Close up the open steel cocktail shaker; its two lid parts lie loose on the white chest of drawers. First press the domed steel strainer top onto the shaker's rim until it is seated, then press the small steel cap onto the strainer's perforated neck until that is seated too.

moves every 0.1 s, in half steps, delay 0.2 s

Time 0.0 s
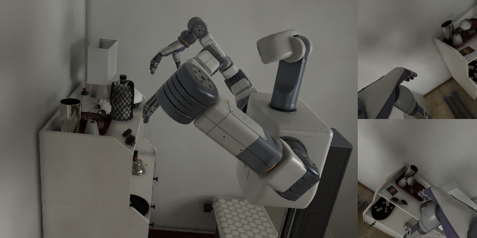C523 R502596613500600500400500500096t515488623i521606624m504606625r487607622l472604602e582605632 L504603503500600500600500500096t515512623i521394624m504394625r487393622l472396602e511555421

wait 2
Ri501500500r500489501l500498501
Ri502500500m501500500r500458494l502476507
Rm502500500r502436467l506446496
Rm502500500r503448447l507438468
Ri501500500r502475456l504461454
Rl502488462
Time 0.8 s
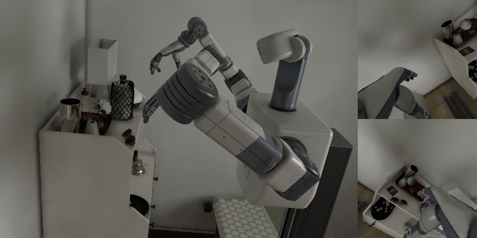C523 R502596613500600500400500500096t515488623i523605624m505606625r488564615l474579609e582605632 L504603503500600500600500500096t515512623i521394624m504394625r487393622l472396602e511555421

hold
Rt500501500i500499500m500499500r500501495l501500494
R505514504500502500500t500512501i500485501m500488500 L501498488502504501500
R510534510500508500500i500485501l500500499 L502494468502510504500
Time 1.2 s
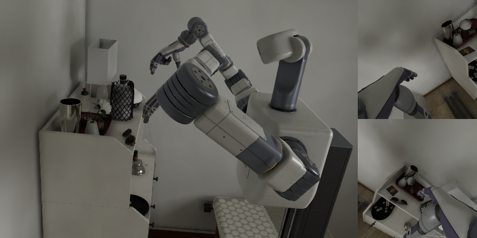C523 R502596613500600500400500500096t515488623i524605624m506606625r490539571l479539562e582605632 L504603503500600500600500500096t515512623i521394624m504394625r487393622l472396602e511555421

R515558517500512500500t500515501i500487500m500488500 L505490445504516508500
R521578522500516500500t500511500i500496500m500488500 L508488425505522509500
R526592525500520500500t500506500i500495500m500495500 L509486411507528511500
R528602530500522500500t500504500m500495500e565568480 L510484401509532512500
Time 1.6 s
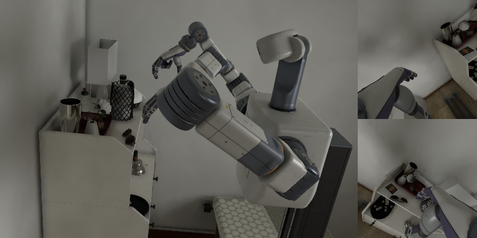C523 R503603615500600500400500505078t515500624i524590625m506595625r490540567l479539560e585610631 L504602498497600502600503493096t515512623i521394624m504394625r487393622l472396602e512557413

R528606530500522500500t500506500r500500499e567566474 L509482398509532512500
R529610531500522500500t501518499i500492500m500492499r500500497l500500498e566562468 L509482395507532513500
R528608532500522500500t500506500i500496500m500497500r500500499l500500499e566556465 L508484397507532513500
R530606534501524498500t500496500i500501500m501500500l501500500e564548464 L508484399509530512500
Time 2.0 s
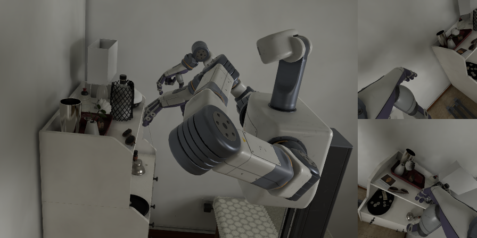C523 R508623621500600500402500520064t515508624i524586625m506587625r490540567l479539560e598624627 L505599478490599509595512473096t515512623i521394624m504394625r487393622l472396602e521567385

R530608534501524498500m500503500r500500501e559546460 L508484407509528512500
R528608532502522501500l500500501e556542458 L507486414507526511500
R528608532502522501500t500497500 L506488425505524509500
R527610534500522500500 L502488436504520508500
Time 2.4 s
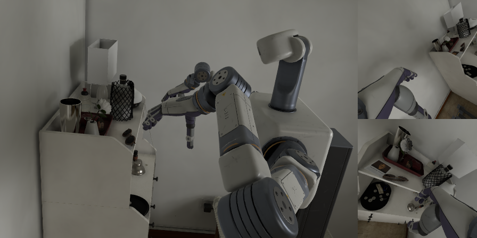C523 R514646628500600500407501536059t515511624i524584625m506585625r490540566l479539559e611635620 L507596458483597518586523454096t515512623i521394624m504394625r487393622l472396602e543585360

R524600531500522500500 L503490448502516507500
R523592529500520500500 L502494458503514505500
R521582525500518500500 L501496473502510504500
R518572519500514500500e517518475 L500498487
